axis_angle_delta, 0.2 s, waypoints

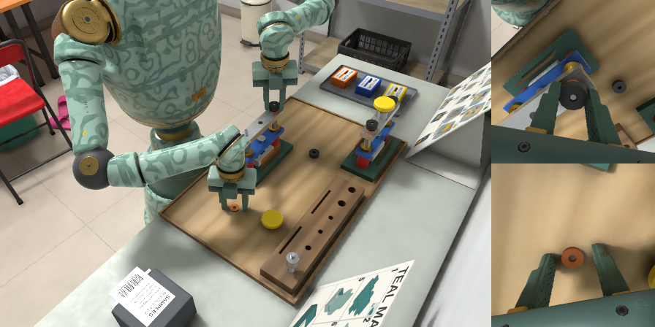R 433 -198 21, 0 -1 -100, 87 50 0, 42. L 386 45 172, 0 0 -100, 78 62 0, 28. Base. Camera 870 -676 822, -45 54 -71, 79 61 -4

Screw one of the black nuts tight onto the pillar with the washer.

right position: 0.0 0.0 0.0
left position: 0.0 -0.1 0.0; rotation: 0.00 0.00 -1.00 28.5; gripper: 0.0
base: 0.0 0.0 0.0
